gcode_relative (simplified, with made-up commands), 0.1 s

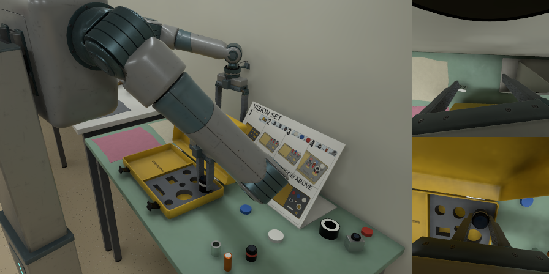R 407 -136 55, 0 0 -100, -19 -98 0, 45. L 723 29 176, 0 0 -100, 0 -100 0, 128. Base. Camera -258 -808 743, 62 63 -47, 71 -70 1

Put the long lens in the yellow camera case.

T1 G91 G1 X-0.1 Y0.3 Z-2.3 A0.0 B0.0 C0.0 S35.1
